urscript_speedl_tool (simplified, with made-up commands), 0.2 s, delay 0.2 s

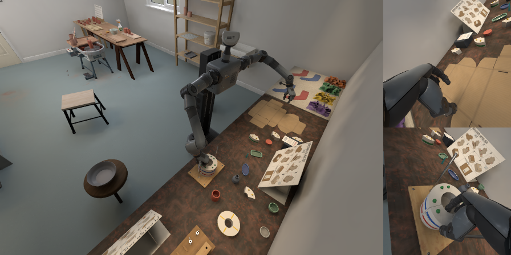R 108 1009 614, -16 99 0, 98 16 -8, 15, tips 16 26 123, 25 69 125, 6 45 63, -14 43 57. L 1012 952 1334, 0 100 -5, -30 5 95, 31, tips 16 -14 123, 26 -78 125, 6 -44 75, -13 -40 66. Base. Camera 1859, 3 72 69, 100 -4 0

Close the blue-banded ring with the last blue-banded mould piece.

right: speedl(in_tool([0.000, 0.000, 0.000, 0.00, 0.00, 0.00]), a=5)
right: rq_move(203)
right: set_thumb([0.000, -0.010, 0.000])
right: set_index([0.001, 0.014, 0.001])
right: set_middle([0.000, 0.000, 0.000])
right: set_ring([0.000, 0.000, 0.000])
left: speedl(in_tool([0.000, 0.000, 0.000, 0.00, 0.00, 0.00]), a=5)
left: rq_move(173)
left: set_thumb([0.000, 0.000, 0.000])
left: set_index([0.000, 0.000, 0.000])
left: set_middle([0.000, 0.000, 0.000])
left: set_ring([0.000, 0.000, 0.000])
set_base([0.000, 0.000, 0.00])
